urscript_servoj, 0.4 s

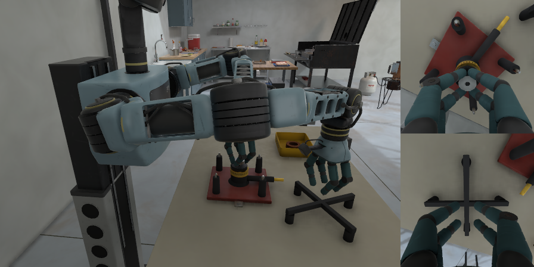R joints 103 18 -108 68 107 -82 -69, 564 -97 95, 0 0 -100, -42 91 0, 24, tips 19 -20 131, 19 20 131, -19 20 131, -19 -19 131. L joints 105 25 -100 118 -79 81 36, 347 24 90, -1 0 -100, 57 -82 -1, 1, tips 19 8 129, 19 -9 129, -19 -9 129, -19 10 129. Torso joints 687. Base. Camera 328 -699 474, -13 92 -38, 99 13 -2
servoj([1.8039, 0.3220, -1.8836, 1.1861, 1.8668, -1.4371, -1.1968]) # right
rq_move(201) # right
set_thumb([0.019, -0.020, 0.131]) # right
set_index([0.019, 0.020, 0.131]) # right
set_middle([-0.019, 0.020, 0.131]) # right
set_ring([-0.019, -0.019, 0.131]) # right
servoj([1.8249, 0.4329, -1.7426, 2.0579, -1.3875, 1.4087, 0.6251]) # left
rq_move(252) # left
set_thumb([0.019, 0.008, 0.129]) # left
set_index([0.019, -0.009, 0.129]) # left
set_middle([-0.019, -0.009, 0.129]) # left
set_ring([-0.019, 0.010, 0.129]) # left
set_torso([0.687])
set_base([0.000, 0.000, 0.0000])

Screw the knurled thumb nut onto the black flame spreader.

servoj([1.8043, 0.3220, -1.8833, 1.1858, 1.8672, -1.4379, -1.1971]) # right
rq_move(200) # right
set_ring([-0.019, -0.020, 0.131]) # right
servoj([1.7785, 0.4341, -1.7016, 2.0548, -1.4170, 1.4537, -0.3797]) # left
rq_move(255) # left
set_thumb([0.018, 0.002, 0.125]) # left
set_index([0.019, 0.004, 0.122]) # left
set_middle([-0.019, 0.005, 0.123]) # left
set_ring([-0.019, -0.005, 0.122]) # left
set_base([0.000, 0.000, -0.0001])
